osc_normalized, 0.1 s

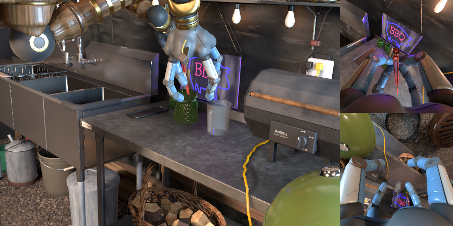R 351 -657 392, 34 10 -94, 12 98 15, 90, tips 0 -54 179, 55 0 179, 0 55 179, -55 0 179. L 815 -118 424, 81 38 -45, 56 -26 79, 16, tips 0 18 174, 16 -5 174, 3 -17 173, -18 1 173. Camera -433 -1380 637, 66 69 -29, 73 -68 3

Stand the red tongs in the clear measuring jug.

[0.000, 0.000, 0.000, 0.000, 0.000, 0.000, 0.08, 0.000, 0.000, 0.000, 0.000, 0.000, 0.000, 0.000, 0.000, 0.000, 0.000, 0.000, 0.000, 0.096, -0.069, -0.002, 0.081, -0.032, -0.073, 0.99, 0.000, 0.000, 0.000, 0.000, 0.000, 0.000, 0.000, 0.000, 0.000, 0.000, 0.000, 0.000]
